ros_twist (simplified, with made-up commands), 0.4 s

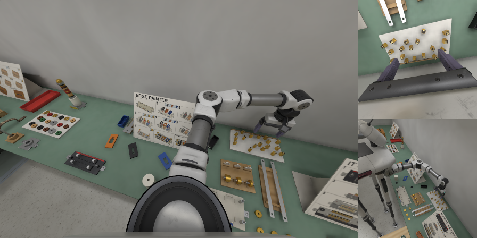R 613 -471 156, 0 0 -100, 26 97 0, 100. Base. Head 0 49. Camera 248 -1 685, 66 0 -75, 0 -100 0

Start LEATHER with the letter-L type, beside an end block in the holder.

twist: {linear: {x: 0.003, y: -0.017, z: -0.029}, angular: {x: 0.00, y: 0.00, z: -0.01}}
gripper: {position: 0.100}
cmd_vel: {linear: {x: 0.000, y: 0.000}, angular: {z: 0.000}}
head: {pan: 0.00, tilt: 0.00}
